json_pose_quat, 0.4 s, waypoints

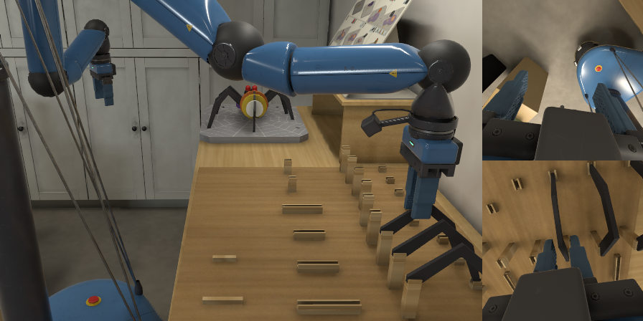R 414 -733 118, 0 0 -100, -54 -84 0, 22. L 270 420 56, 0 1 -100, 0 -100 -1, 94. Base. Camera -185 -1131 470, 51 77 -38, 84 -55 1
{"right": {"position": [0.414, -0.733, 0.118], "rotation": [0.000, -0.960, 0.279, 0.000], "gripper": 0.022}, "left": {"position": [0.270, 0.420, 0.056], "rotation": [0.003, -1.000, 0.001, -0.001], "gripper": 0.094}, "base": [0.000, 0.000, 0.000]}

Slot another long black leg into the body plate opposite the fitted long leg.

{"right": {"position": [0.415, -0.733, 0.118], "rotation": [0.000, -0.960, 0.278, -0.001], "gripper": 0.003}}
